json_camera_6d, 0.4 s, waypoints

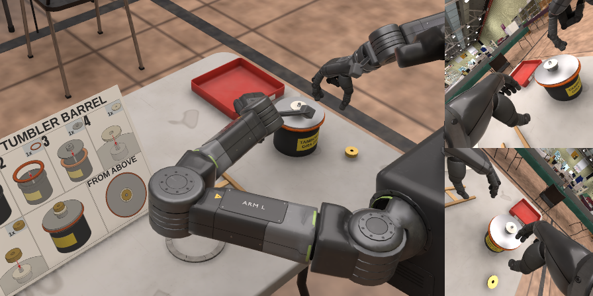R 267 -118 1508, -3 75 66, -78 -43 45, 50, tips 15 14 124, 23 80 126, 6 80 126, -10 41 66, -22 40 59. L 84 -55 1473, 1 50 86, 12 86 -50, 60, tips 15 -9 125, 21 -84 125, 4 -84 125, -13 -85 122, -27 -87 109. Base. Camera 1062, 1 -75 -66
{"right": {"position": [0.267, -0.118, 1.508], "rotation": [-0.626, 0.503, -0.596, -0.779, -0.431, 0.455], "gripper": 0.050, "thumb": [0.015, 0.014, 0.124], "index": [0.023, 0.080, 0.126], "middle": [0.006, 0.080, 0.126], "ring": [-0.010, 0.041, 0.066], "little": [-0.022, 0.040, 0.059]}, "left": {"position": [0.084, -0.055, 1.473], "rotation": [0.992, -0.110, 0.056, 0.123, 0.856, -0.502], "gripper": 0.060, "thumb": [0.015, -0.009, 0.125], "index": [0.021, -0.084, 0.125], "middle": [0.004, -0.084, 0.125], "ring": [-0.013, -0.085, 0.122], "little": [-0.027, -0.087, 0.109]}, "base": [0.000, 0.000, 0.000]}

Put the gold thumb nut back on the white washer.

{"right": {"position": [0.332, -0.050, 1.540], "rotation": [-0.626, 0.506, -0.594, -0.780, -0.416, 0.468], "gripper": 0.050, "thumb": [0.015, 0.014, 0.124], "index": [0.023, 0.079, 0.126], "middle": [0.006, 0.080, 0.125], "ring": [-0.010, 0.041, 0.066], "little": [-0.022, 0.040, 0.059]}, "left": {"position": [0.142, -0.057, 1.473], "rotation": [0.981, 0.109, -0.161, -0.127, 0.987, -0.102], "gripper": 0.060, "thumb": [0.015, -0.009, 0.125], "index": [0.021, -0.084, 0.125], "middle": [0.004, -0.085, 0.125], "ring": [-0.013, -0.085, 0.122], "little": [-0.027, -0.087, 0.109]}, "base": [0.000, 0.000, 0.000]}
